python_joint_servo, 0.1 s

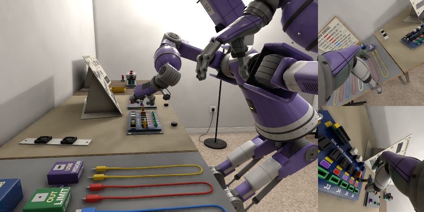R joints 145 5 -117 100 -111 105 -93, 532 -67 73, -3 -66 -75, 99 -15 8, 17, tips 17 24 106, 17 69 108, 6 43 74, -10 40 65. L joints 148 97 -62 127 100 -100 31, 348 367 259, 0 0 -100, -100 0 0, 96, tips 15 12 123, 21 -106 124, 4 -106 125, -13 -107 122. Torso joints 282. Base. Camera 567 865 317, -11 -96 -26, -99 11 1
right.servo_j([2.538, 0.088, -2.038, 1.753, -1.945, 1.839, -1.629])
right.gripper.move(0.017)
right.move_thumb(0.017, 0.024, 0.106)
right.move_index(0.017, 0.069, 0.108)
right.move_middle(0.006, 0.043, 0.074)
right.move_ring(-0.010, 0.040, 0.065)
left.servo_j([2.581, 1.698, -1.075, 2.223, 1.747, -1.746, 0.546])
left.gripper.move(0.096)
left.move_thumb(0.015, 0.012, 0.123)
left.move_index(0.021, -0.106, 0.124)
left.move_middle(0.004, -0.106, 0.125)
left.move_ring(-0.013, -0.107, 0.122)
torso.move(0.282)
base.move(0.000, 0.000, 0.000)

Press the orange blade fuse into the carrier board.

right.servo_j([2.534, 0.132, -1.993, 1.758, -1.921, 1.844, -1.507])
right.gripper.move(0.018)
right.move_index(0.016, 0.070, 0.108)
right.move_middle(0.007, 0.043, 0.074)
right.move_ring(-0.010, 0.041, 0.065)
